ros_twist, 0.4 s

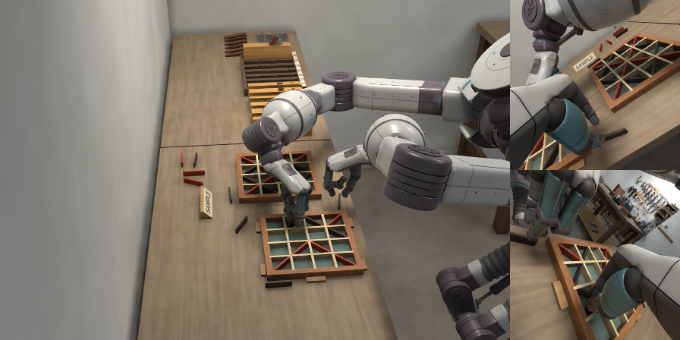R 715 19 37, 5 22 -97, -65 75 14, 0, tips 23 47 154, 24 69 156, 9 55 84. L 572 -67 58, 7 -1 -100, -100 5 -7, 5, tips 22 -40 153, 24 -76 155, 9 -54 93. Base. Camera 898 1373 1109, -5 -83 -55, -100 7 -2

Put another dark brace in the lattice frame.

right_twist: {linear: {x: -0.005, y: -0.003, z: -0.009}, angular: {x: 0.01, y: -0.02, z: -0.06}}
right_gripper: {position: 0.000}
right_thumb: {thumb_x: 0.000, thumb_y: 0.000, thumb_z: 0.000}
right_index: {index_x: 0.000, index_y: 0.000, index_z: 0.000}
right_middle: {middle_x: 0.000, middle_y: 0.000, middle_z: 0.000}
left_twist: {linear: {x: 0.000, y: 0.000, z: 0.000}, angular: {x: 0.00, y: 0.00, z: 0.00}}
left_gripper: {position: 0.005}
left_thumb: {thumb_x: 0.000, thumb_y: 0.000, thumb_z: 0.000}
left_index: {index_x: 0.000, index_y: 0.000, index_z: 0.000}
left_middle: {middle_x: 0.000, middle_y: 0.000, middle_z: 0.000}
cmd_vel: {linear: {x: 0.000, y: 0.000}, angular: {z: 0.000}}
